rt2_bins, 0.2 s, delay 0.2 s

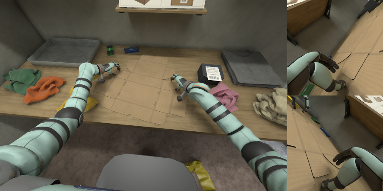R 597 -128 829, 38 18 -91, 82 38 42, 53, tips 13 7 105, 18 72 106, 3 72 105. L 676 252 824, 35 -24 -91, -74 52 -42, 31, tips 12 -18 104, 18 -61 105, 3 -61 105. Base. Head 6 49. Camera 126 8 1374, 56 6 -83, 10 -100 -1

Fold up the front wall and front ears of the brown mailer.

0 124 131 129 128 128 128 87 128 128 128 128 128 128 128 128 128 122 126 128 128 128 128 157 128 128 128 128 128 128 128 128 128 128 128 128 128 128
